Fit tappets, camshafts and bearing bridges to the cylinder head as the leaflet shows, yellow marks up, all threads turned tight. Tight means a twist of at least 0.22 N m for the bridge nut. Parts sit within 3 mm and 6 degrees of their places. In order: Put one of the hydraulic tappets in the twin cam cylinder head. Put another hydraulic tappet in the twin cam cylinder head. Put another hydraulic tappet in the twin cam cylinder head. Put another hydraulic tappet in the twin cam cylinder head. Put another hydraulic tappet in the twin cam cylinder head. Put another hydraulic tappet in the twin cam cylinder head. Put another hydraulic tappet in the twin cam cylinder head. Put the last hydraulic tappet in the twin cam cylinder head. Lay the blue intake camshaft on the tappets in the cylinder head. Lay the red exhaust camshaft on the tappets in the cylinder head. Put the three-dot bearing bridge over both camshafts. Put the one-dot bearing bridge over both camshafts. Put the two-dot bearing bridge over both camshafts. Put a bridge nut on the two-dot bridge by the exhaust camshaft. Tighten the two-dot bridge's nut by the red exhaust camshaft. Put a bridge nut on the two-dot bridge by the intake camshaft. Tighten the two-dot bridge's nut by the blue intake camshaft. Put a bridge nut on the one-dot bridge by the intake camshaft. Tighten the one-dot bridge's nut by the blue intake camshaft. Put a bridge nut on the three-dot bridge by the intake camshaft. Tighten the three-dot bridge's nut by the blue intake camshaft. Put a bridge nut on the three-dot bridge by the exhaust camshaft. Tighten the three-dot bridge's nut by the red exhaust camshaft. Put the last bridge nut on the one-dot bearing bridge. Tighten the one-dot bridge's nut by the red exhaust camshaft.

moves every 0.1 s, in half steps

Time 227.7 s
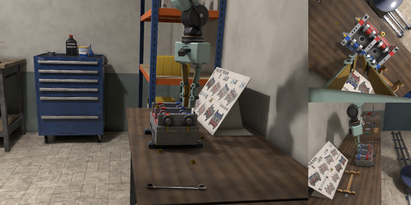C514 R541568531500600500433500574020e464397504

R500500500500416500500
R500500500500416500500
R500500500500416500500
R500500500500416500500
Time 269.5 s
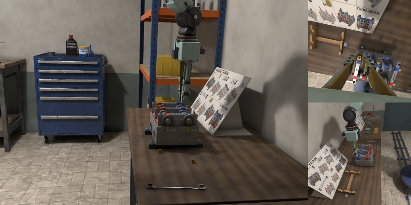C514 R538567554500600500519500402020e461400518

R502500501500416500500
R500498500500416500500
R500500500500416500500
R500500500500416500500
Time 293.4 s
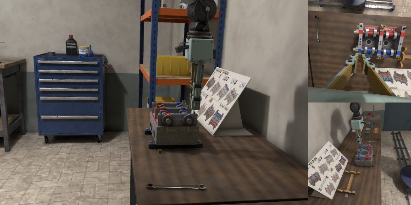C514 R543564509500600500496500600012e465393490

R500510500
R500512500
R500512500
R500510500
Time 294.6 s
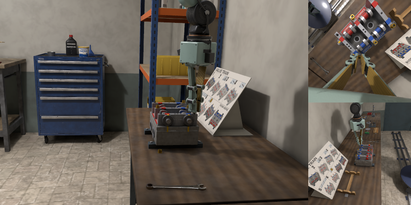C514 R543567509500600500576500565012e466394491

R500504500500582500500
R500504500500584500500
R500504500500584500500
R500502500500582500500
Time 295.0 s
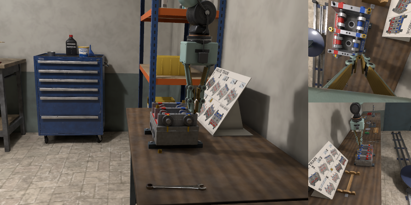C514 R543567509500600500600500510012e466394491

R500502500500582500500
R500502500500582500500
R500502500500582500500
R500502500500582500500
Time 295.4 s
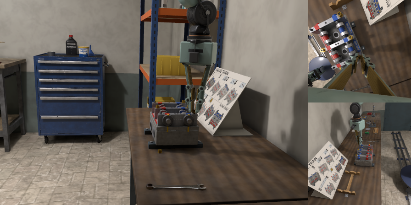C514 R543567509500600499587500451012e467395491

R500502500500582500500
R500502500501582498500
R500502500500580500500
R500502500500580500500
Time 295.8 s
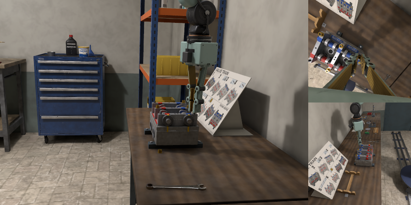C514 R543567509500600500544500410012e467394491

R500502500500582500500
R500502500501582498500
R500502500500582500500
R500502500500582500500
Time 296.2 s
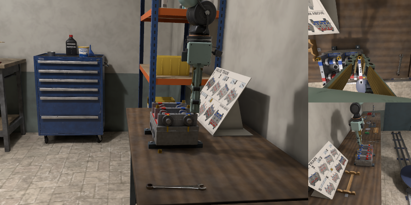C514 R543567509500600500493500400012e466394491

R500502500500582500500
R500502500500580500500
R500502500500580500500
R500502500501580498500
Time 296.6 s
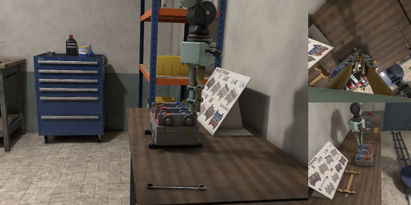C514 R543567509500600499432500427012e467395491

R500502500500582500500
R500502500502582501500
R500502500500582500500
R500502500501580498500
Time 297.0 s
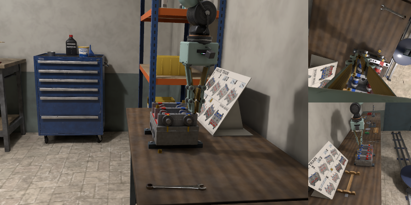C514 R543567509500600500402500479012e467395491

R500502500500580500500
R500502500500582500500
R500502500500582500500
R500502500500582500500
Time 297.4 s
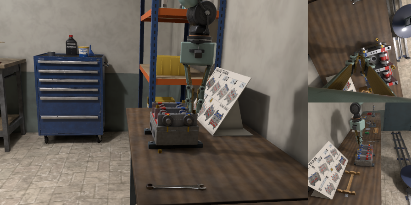C514 R543567509500600500408500538012e467395491

R500502500500582500500
R500502500500580500500
R500502500500580500500
R500502500500576500500
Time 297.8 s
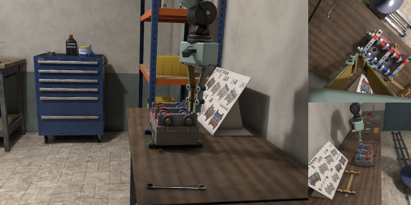C514 R543567509500600500445500584012e467395491

R500502500500548500500
hold
R500502500500502500500
hold
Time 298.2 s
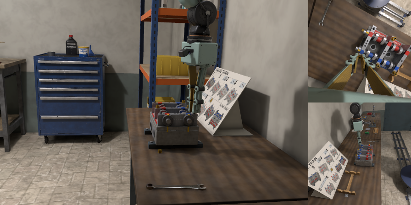C514 R543567509500600500458500591012e467395491

hold
R500502500500498500510
R500502500500498500508
hold
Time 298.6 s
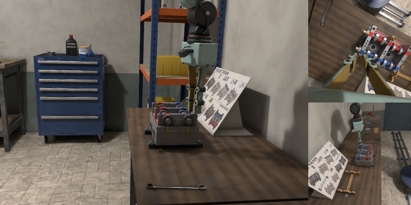C514 R543567509500600500458500591022e467395491

hold
R500498500500494500500
R500498500500466500500
R500500500500434500500
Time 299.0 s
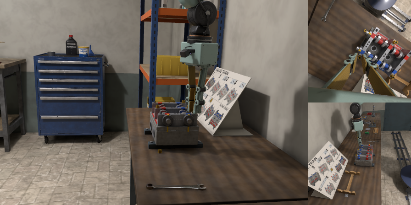C514 R543567509500600500443500582020e467395491

R500500500500418500500
R500500500500416500500
R500500500500416500500
R500500500500418500500
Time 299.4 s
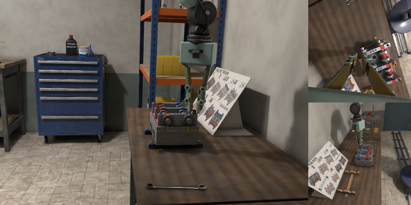C514 R543567509500600500406500534020e467395491

R500500500500416500500
R500500500500416500500
R500500500500418500500
R500500500500418500500
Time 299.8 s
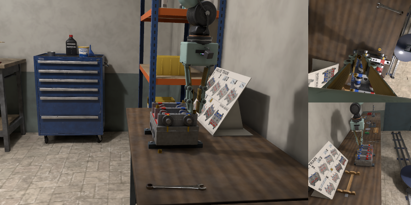C514 R543567509500600500404500473020e467395491

R500500500500416500500
R500500500500416500500
R500502500500418500500
R500500500500418500500
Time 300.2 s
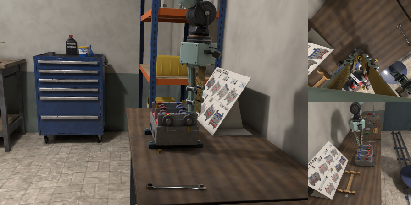C514 R543567509500600500437500422020e467395491

R500500500500416500500
R500500500500416500500
R500500500500416500500
R500500500500416500500
